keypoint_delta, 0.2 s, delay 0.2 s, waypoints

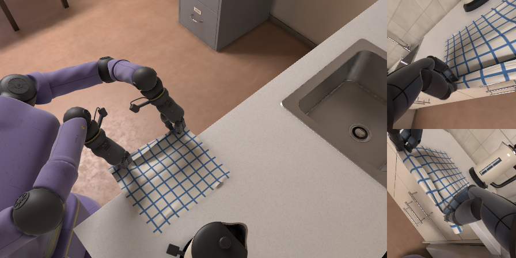R -208 898 449, 0 100 0, 84 0 -54, 0, tips 17 33 107, 26 44 107, 7 44 107. L -53 898 575, -1 100 0, -88 -1 47, 0, tips 18 -37 103, 26 -49 106, 7 -49 106. Camera 919, 2 84 54, 100 -2 0

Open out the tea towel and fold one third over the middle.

R501492498t503531484i500481488m500488494 L502491496502500502502500502t502482491i500517491m500508496
